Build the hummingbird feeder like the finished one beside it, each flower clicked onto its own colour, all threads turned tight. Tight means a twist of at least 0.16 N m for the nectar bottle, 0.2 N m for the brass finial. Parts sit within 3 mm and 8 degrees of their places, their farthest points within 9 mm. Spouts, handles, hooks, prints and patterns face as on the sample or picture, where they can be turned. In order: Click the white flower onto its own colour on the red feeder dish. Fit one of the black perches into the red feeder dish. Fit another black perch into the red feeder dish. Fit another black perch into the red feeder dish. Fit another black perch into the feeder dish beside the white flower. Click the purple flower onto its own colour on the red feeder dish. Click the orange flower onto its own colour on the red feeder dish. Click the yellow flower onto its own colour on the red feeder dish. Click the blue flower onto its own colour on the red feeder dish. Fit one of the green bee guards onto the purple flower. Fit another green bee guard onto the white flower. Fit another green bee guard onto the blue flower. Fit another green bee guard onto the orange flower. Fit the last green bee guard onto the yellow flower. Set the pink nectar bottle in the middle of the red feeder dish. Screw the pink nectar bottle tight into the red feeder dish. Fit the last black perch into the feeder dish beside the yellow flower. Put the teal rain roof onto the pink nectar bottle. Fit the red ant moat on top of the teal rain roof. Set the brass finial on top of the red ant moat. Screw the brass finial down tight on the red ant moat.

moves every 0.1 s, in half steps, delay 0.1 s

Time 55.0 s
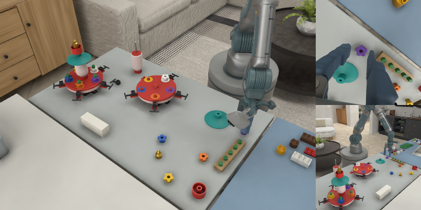C542 R582715450500600500467500406047e594577515

R502516506
R502522506
R501524504
R501522504
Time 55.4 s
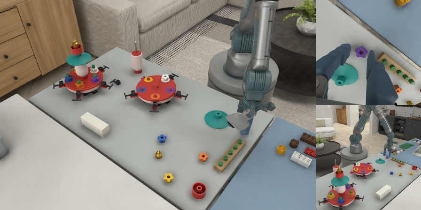C542 R582718450500600500467500406047e593578513

R501518504
R502514506
R502508506500500500460
R502504506500500500460
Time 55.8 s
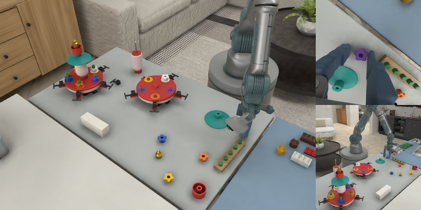C542 R582722450500600500467500406047e593579510

R501500504500500500460
R501500501500500500463
R500498503
R495486507
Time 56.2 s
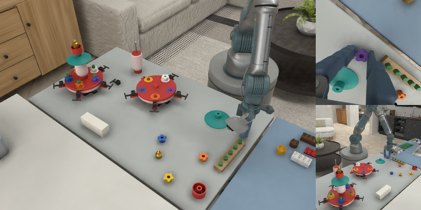C542 R582722451500600500467500406034e593579510

R487470512
R461456532500504500500
R433450551500506500500
R415452564500506500500
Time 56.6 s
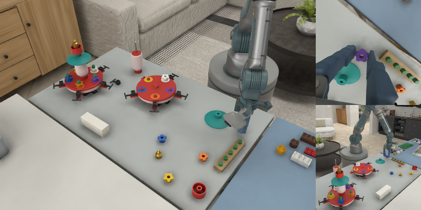C542 R578717453500600500466500406034e592576516

R408460568501508501500
R405468571501508501500
R402472573501508501500
R400474575503508503500
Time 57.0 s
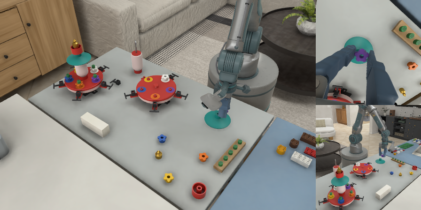C542 R559708467501600499461500408034e588572530

R399478573503508503500
R399482573501508504500
R400484575500508503500
R400486575501508501500
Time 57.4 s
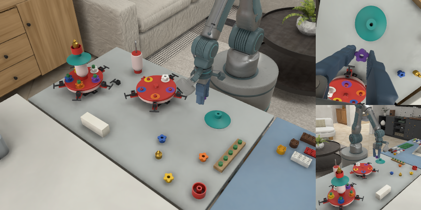C542 R538703481501600499455500410034e585571538

R400490575503508503500
R402498570503506503500
R412504567503506503500
R438512547
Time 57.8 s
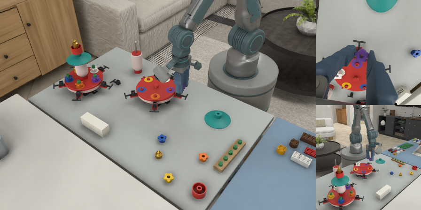C542 R517701496501600499451499413034e578571541

R466518528501502501500
R487514512
hold
hold
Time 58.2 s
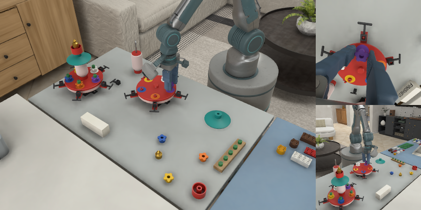C542 R507703502500600500449500414034e572573541

hold
R503504503
R503508503
R503510503
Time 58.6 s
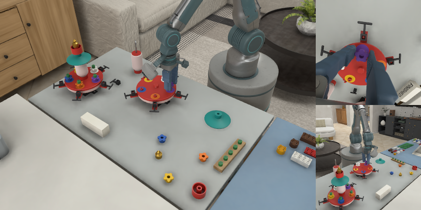C542 R507703502500600500449500414034e572573541

R503510503
R503512503
R503512503
R501512501
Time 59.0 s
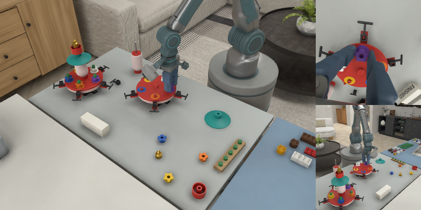C542 R507706502500600500449500414034e571573540

R501510501
R501510501
R501514501
R501518501
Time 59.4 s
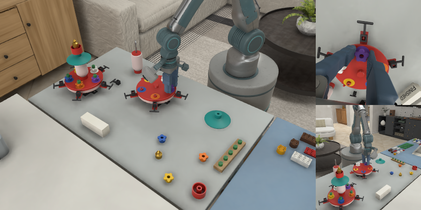C542 R507707503500600500449500414034e570574539

R501502501
hold
hold
hold
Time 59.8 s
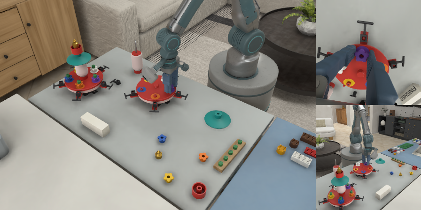C542 R507707503500600500449500414034e569574539

hold
hold
R501500501499502501511
hold
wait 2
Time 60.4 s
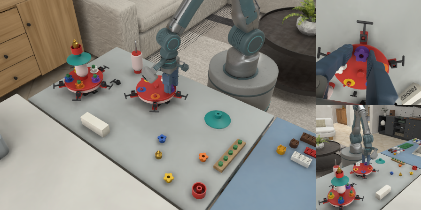C542 R507707502500600500448500414045e569574539

R501498501
R501484499
R503468492
R514458464500498500500
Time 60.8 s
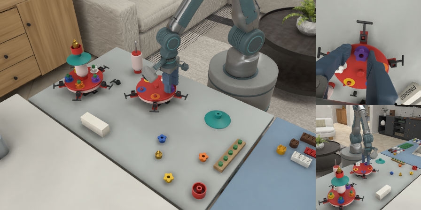C542 R507706502500600500448500414045e570574540

R525460432500494500500
R534474403500494500500
R540488388500494500500
R543498379499492499500
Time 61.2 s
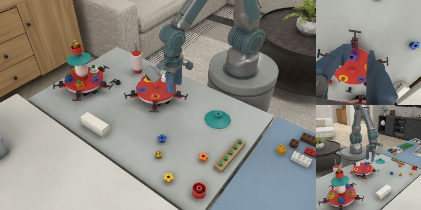C542 R511698489499600500451500413045e575573538

R544504378499492499500
R544512378499494499500
R543516379497494500500
R541520381497492500500
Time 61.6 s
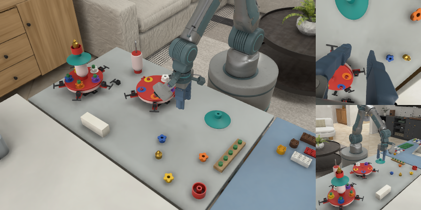C542 R520699463500600501455501411045e574576526

R543522382497492500500
R543528382499492499500
R541534384499494499500
R538544389497494500500
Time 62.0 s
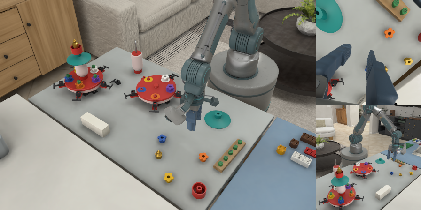C542 R529703438500600501460501408045e573583510

R534552403497494500500
R524550436497496500500
R512542468
R504524489
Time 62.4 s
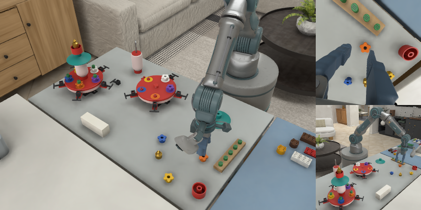C542 R537712418500600502464501407045e572593495

hold
hold
hold
R500508506
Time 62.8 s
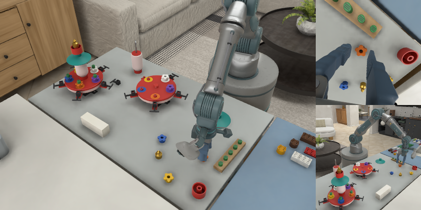C542 R537715416500600500464500407045e572595493

R501516507
R501522504
R503524503
R501522504
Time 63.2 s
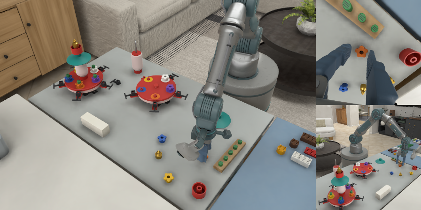C542 R537718417500600500464500407045e571596492

R501518504
R501512504
R502508506500500500460
R502504506500500500460
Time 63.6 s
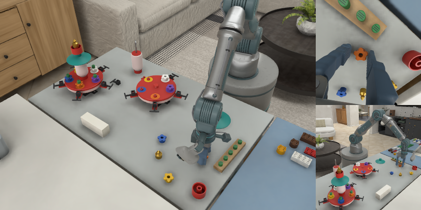C542 R537722417500600500464500407045e571597490

R501502504499500501460
hold
R500500503500500500490
R500500503500500500490
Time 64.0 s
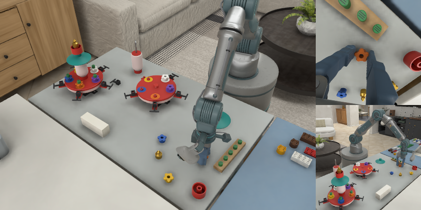C542 R537723417500600500464500407035e571597491

R501498504499500499490
R496486511499504499500
R487472525500512500500
R470460553500526500500
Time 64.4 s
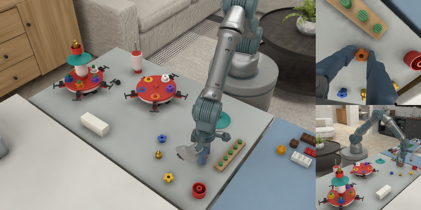C542 R537722418500600500463500407034e571596491

R455456579500540500500
R444456597500550500500
R441460603501554501500
R438464605503556500500
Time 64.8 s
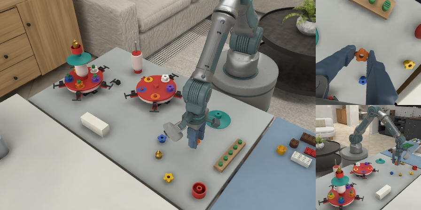C542 R528713432500600499440499420034e569588503

R438466605501556499500
R438470605501556499500
R438472608501554501500
R438474608501556501500
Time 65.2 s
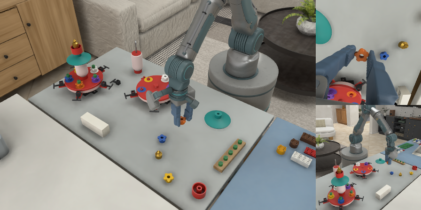C542 R515705454501600499413500452034e567581517

R438476608503556500500
R438480608503556500500
R437486607503556500500
R438496605503554500500
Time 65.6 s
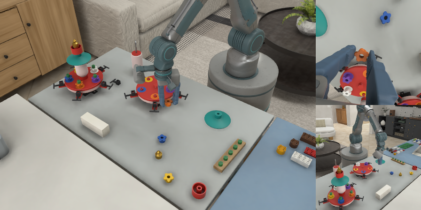C542 R501700476501600499400500491034e565578529

R444508597503550500500
R462520568501536501500
R479526537501520501500
R493520514
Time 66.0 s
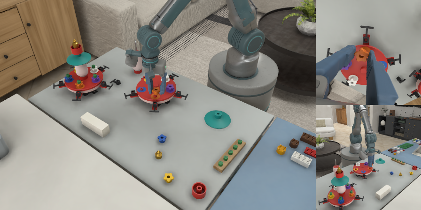C542 R489701495501600499403501526034e560578535

hold
hold
hold
R503502500
R504506502
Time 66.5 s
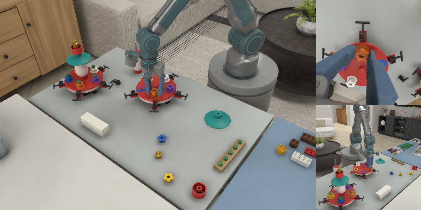C542 R488704496500600500404500529034e559579535

R506510500
R504510502
R503510500
R501510501
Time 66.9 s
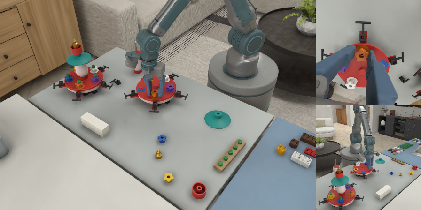C542 R488705496500600500404500529034e558579535

R501510501
R501510501
R501512501
R501516501
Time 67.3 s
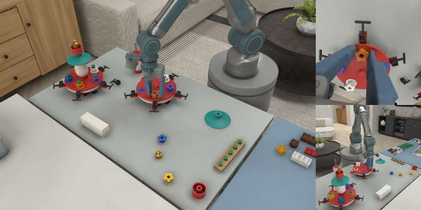C542 R488707496501600500404501529034e557580534

R501518501
R503502500
R501502501
hold
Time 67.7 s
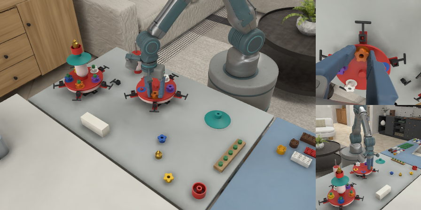C542 R489707496501600500404501529034e556580534

hold
hold
hold
R501502501501500501511
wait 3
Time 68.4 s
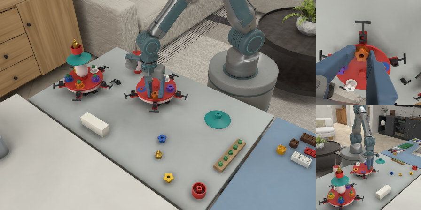C542 R488707496501600500404501529035e557580534

R503498503
R501482501
R499464499
R497444479499496501500
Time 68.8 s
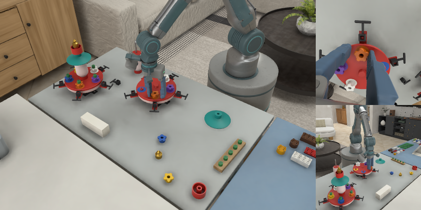C542 R488706496500600500404500529046e557580534

R497432452499494501500
R497444418500492500500
R495470392500490500500
R498494377500488500500
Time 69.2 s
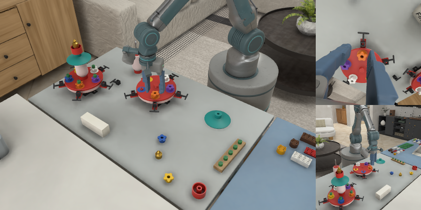C542 R487694486500600500403500525046e561578533

R502506375500488500500
R506516377500486500500
R509524377497486500500
R515528378497488500500
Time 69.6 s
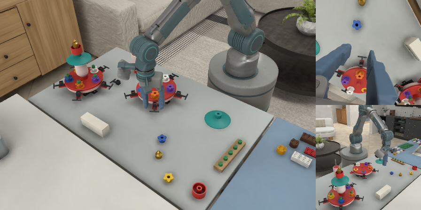C542 R487694460500600501401500516046e556585519

R519532379497488500500
R523536381499488501500
R526538384499488501500
R530540386497488500500
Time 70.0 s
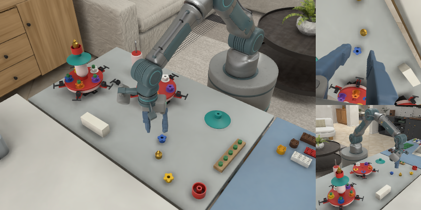C542 R490700434500600501400500507046e552596503

R532542389497488500500
R535546394497488500500
R536544404499490501500
R528538432499492501500
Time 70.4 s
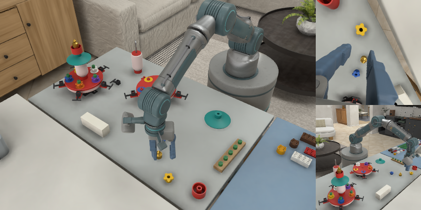C542 R497709409500600501400500498046e552611487

R519528462
R508516488
R503506500497500500500
hold
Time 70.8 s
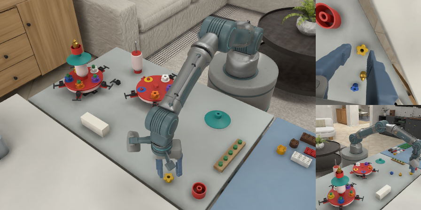C542 R501715398500600501400500494046e553620480

R501500504
hold
R503508503
R503516503
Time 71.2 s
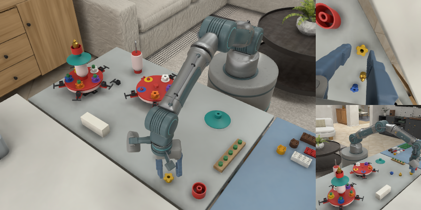C542 R501715398500600500400500494046e553620480

R503522503
R503522503
R504520504
R504518504
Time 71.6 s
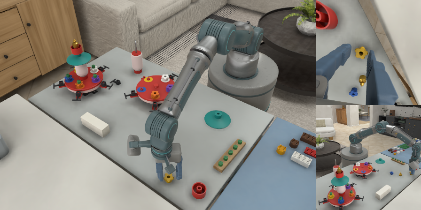C542 R501720398500600500400500494046e552622479

R504514504
R507510505500500500460
R507504505500500500460
R504500504500500500460
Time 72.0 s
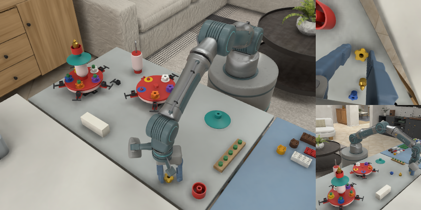C542 R502722398500600500400500494044e552623479

R501500504497500500464
R501498504
R502484509500500500500
R500468516
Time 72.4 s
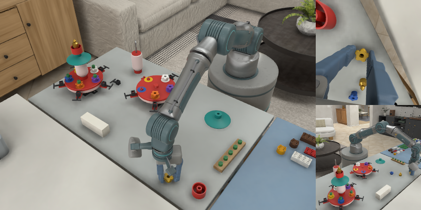C542 R502722398500600500400500494034e552622479

R496452544
R488442577
R482444601500502500500
R482454612
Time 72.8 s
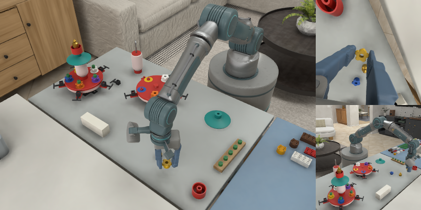C542 R500711409500600499400500494034e553612486

R481464618500502500500
R483468619500502500500
R483474622
R483478622503502500500
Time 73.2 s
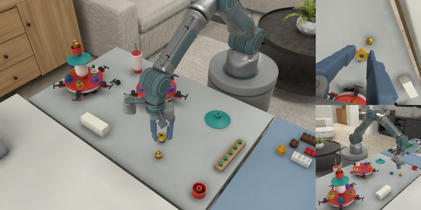C542 R496704434500600498400500496034e555596502

R481480624
R481482624503502500500
R481486624501504499500
R483488622
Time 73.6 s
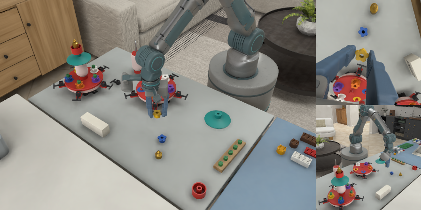C542 R491699460500600499400500497034e557586517

R481490624
R482490625503502500500
R482494625
R482498625501502501500
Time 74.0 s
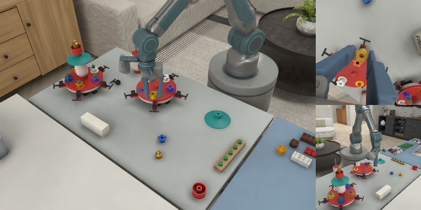C542 R486697486500600499400500499034e559580530

R482502625501502501500
R482506625503502500500
R483512619503502500500
R483522611
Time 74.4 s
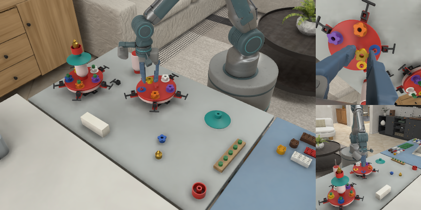C542 R482698512500600499400500500034e560577541

R488528580
R493530543
R499520517503502500500
hold
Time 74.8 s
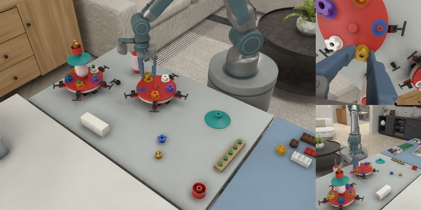C542 R479703526500600499400500501034e556578546

hold
R503502500
hold
R504504502
